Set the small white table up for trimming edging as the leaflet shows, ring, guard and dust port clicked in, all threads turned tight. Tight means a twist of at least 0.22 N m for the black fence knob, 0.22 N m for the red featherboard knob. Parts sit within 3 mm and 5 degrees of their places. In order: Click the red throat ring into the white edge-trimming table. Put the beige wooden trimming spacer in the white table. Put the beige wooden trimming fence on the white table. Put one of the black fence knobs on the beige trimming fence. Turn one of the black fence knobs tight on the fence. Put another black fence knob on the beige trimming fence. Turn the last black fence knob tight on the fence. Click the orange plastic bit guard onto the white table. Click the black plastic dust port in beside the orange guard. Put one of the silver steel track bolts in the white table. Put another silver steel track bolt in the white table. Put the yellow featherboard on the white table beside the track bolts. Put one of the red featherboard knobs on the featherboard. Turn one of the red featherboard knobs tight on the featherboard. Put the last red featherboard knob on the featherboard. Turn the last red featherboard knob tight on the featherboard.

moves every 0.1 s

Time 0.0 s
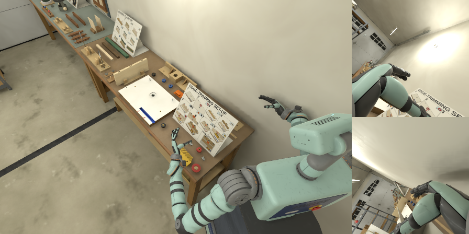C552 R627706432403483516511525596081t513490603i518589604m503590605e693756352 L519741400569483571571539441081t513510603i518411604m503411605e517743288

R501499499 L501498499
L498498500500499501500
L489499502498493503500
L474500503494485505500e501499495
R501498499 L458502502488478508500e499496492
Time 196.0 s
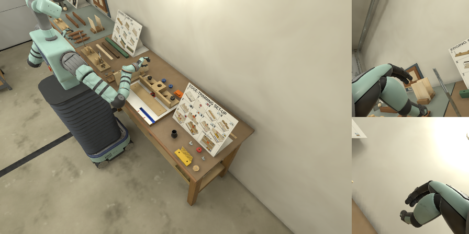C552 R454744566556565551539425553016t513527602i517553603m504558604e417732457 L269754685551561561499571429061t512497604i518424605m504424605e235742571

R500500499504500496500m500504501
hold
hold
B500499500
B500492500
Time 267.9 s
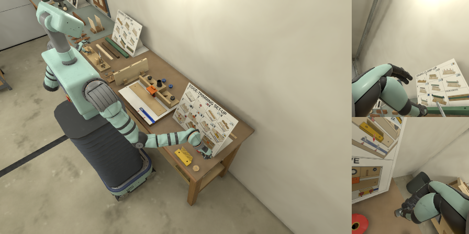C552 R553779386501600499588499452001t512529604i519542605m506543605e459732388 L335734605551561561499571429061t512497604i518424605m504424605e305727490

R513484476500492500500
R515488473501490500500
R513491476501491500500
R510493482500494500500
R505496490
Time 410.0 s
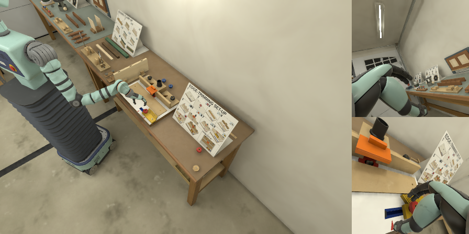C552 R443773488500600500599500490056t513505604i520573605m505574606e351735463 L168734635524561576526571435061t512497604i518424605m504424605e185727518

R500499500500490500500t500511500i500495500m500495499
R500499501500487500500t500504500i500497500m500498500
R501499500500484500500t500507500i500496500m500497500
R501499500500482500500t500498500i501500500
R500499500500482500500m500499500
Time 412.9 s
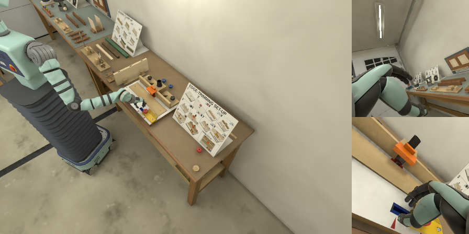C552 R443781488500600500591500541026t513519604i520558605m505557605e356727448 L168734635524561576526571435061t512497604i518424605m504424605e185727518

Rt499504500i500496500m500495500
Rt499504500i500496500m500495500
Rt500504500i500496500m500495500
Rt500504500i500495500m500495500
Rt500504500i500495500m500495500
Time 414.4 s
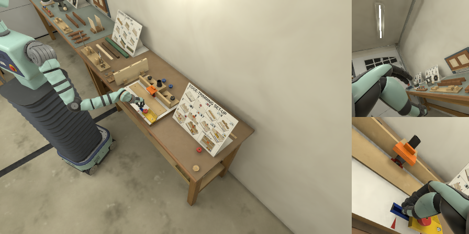C552 R443781488500600500591500541000t513536604i520541605m505541605e356727448 L168734635524561576526571435061t512497604i518424605m504424605e185727518

R500499501500501500500t500502499i499499499m500499499
R500499500500510500500
R500499500500520500500t501503499
R500499501500526500500t501504499
R500499502500528500500
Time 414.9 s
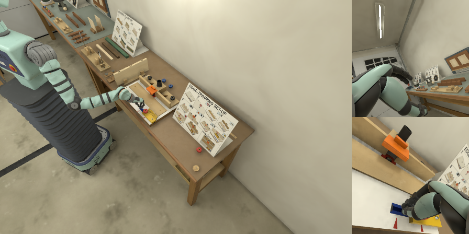C552 R443781488500600500599500517000t512534604i519540605m505541605e353732455 L168734635524561576526571435061t512497604i518424605m504424605e185727518

R500499502500528500500
R500499501499527500500
R500499501499518500500i501500500
R500499500499508500500
hold
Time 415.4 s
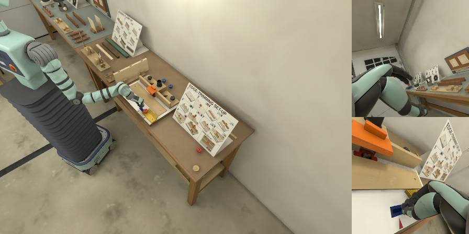C552 R443780488500600500598500480000t512534605i520540605m505541605e350737469 L168734635524561576526571434061t512497604i518424605m504424605e185727518

Ri500501500
Rt500503499
R500499501t500497500i502506502m501505501
Rt500484501i502520503m501519502
Rt500473500i502530501m501525501
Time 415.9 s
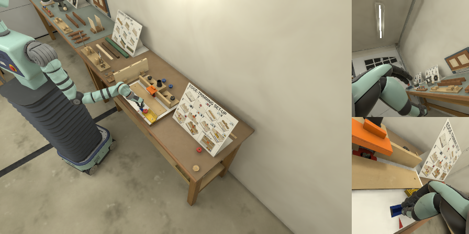C552 R443780488500600500598500479003t512530605i521546607m506547606e350737469 L168734635524561576526571435061t512497604i518424605m504424605e185727518

Rt500474500i500527499m500525500
Rt500484499i499518498m499517499
Ri498509498
hold
hold
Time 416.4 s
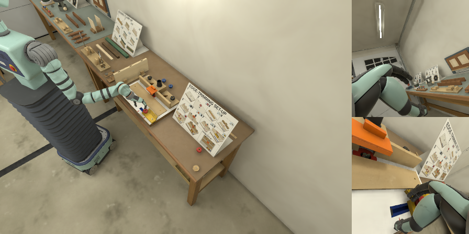C552 R443780488500600500598500479054t512506605i520573606m505573605e350737469 L168734635524561576526571435061t512497604i518424605m504424605e185727518

hold
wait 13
R500495500
R500489500
R500484500
R501481501
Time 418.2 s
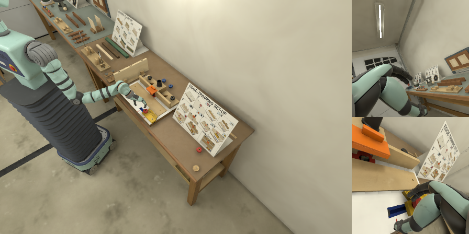C552 R443776488500600500598500479056t512505604i520574605m505574605e350737469 L168734635524561576526571435061t512497604i518424605m504424605e185727518

R501486501
hold
R500498500
hold
hold
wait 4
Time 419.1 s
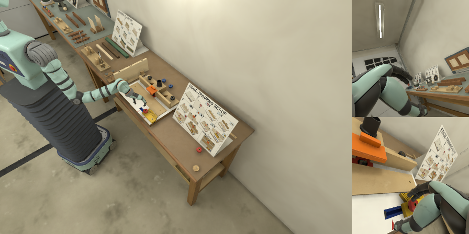C552 R443773488500600500598500479056t512505604i520574605m505574605e350737470 L168734635524561576526571435061t512497604i518424605m504424605e185727518

R500499501500495500500t500502500m500499500
R500499501500490500500
R500499500500487500500t501511500i500496500m500495499
R501499500500484500500t500502500i500498500m500498500
R501499499500483500500t500505500i500498500m500497500
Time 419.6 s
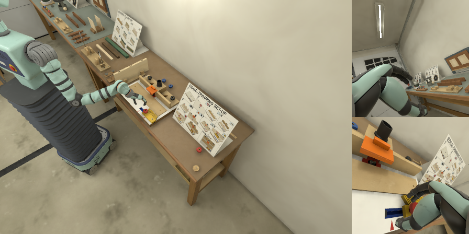C552 R443773489500600500600500495048t513511605i520572605m505571605e351735463 L168734635524561576526571435061t512497604i518424605m504424605e185727518

R500499500500482500500t500497500i500498500m500499500
R500499501501482500500t500498500
R500499500501483500500
R500499500500483501500
R501499500500483501500
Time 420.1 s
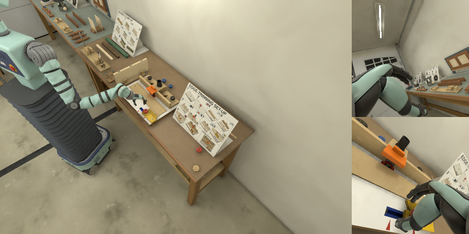C552 R443773488500600500596500528047t513510605i520570605m505569605e354730452 L168734635524561576526571435061t512497604i518424605m504424605e185727518

R501499500501483500500
R500500500501484500500
R500504501500488500500
R500507501500493500500
R500510501
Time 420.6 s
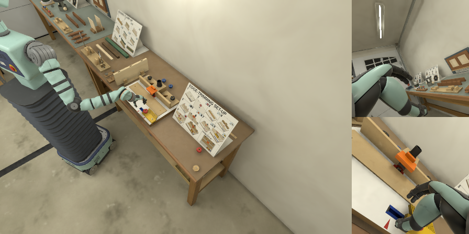C552 R443775488500600500585500553047t513509605i520570605m505569605e358726446 L168734635524561576526571435061t512497604i518424605m504424605e185727518

R500512501500499500500
R500511501
R500508500
R500504500
hold
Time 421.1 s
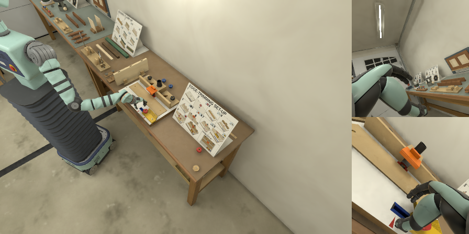C552 R443781488500600500584500555047t513509605i520570605m505569605e358727448 L168734635524561576526571435061t512497604i518424605m504424605e185727518

hold
hold
Rt500505500i500495500m500495500
hold
Ri500495500
Rt500504500i500495500m500495500
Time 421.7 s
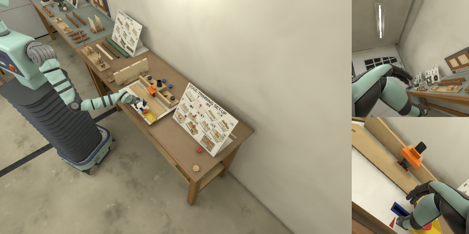C552 R443781488500600500584500555039t513514605i520565606m505565605e357727448 L168734635524561576526571435061t512497604i518424605m504424605e185727518

Rt500504500i500495500
Rt500504500i500494500m500496500
Rt500504500i500494500m500496500
Rt500504500i500494500m500496500
Rt500505500i500494500m500496500
